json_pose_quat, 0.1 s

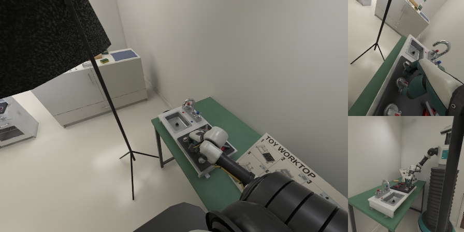R 366 -346 916, 0 1 -100, 100 -5 0, 33, tips 15 23 125, 24 71 125, 6 71 125, -10 41 64, -22 39 57. Base. Head -30 44. Camera 61 -46 1552, 62 -36 -70, -50 -87 0
{"arm": {"position": [0.366, -0.346, 0.916], "rotation": [0.004, -0.724, -0.690, -0.002], "gripper": 0.033, "thumb": [0.015, 0.023, 0.125], "index": [0.024, 0.071, 0.125], "middle": [0.006, 0.071, 0.125], "ring": [-0.010, 0.041, 0.064], "little": [-0.022, 0.039, 0.057]}, "base": [0.000, 0.000, 0.000], "head": [-0.525, 0.767]}

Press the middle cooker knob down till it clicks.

{"arm": {"position": [0.373, -0.348, 0.929], "index": [0.024, 0.070, 0.125], "ring": [-0.010, 0.041, 0.065], "little": [-0.021, 0.039, 0.059]}, "head": [-0.523, 0.767]}
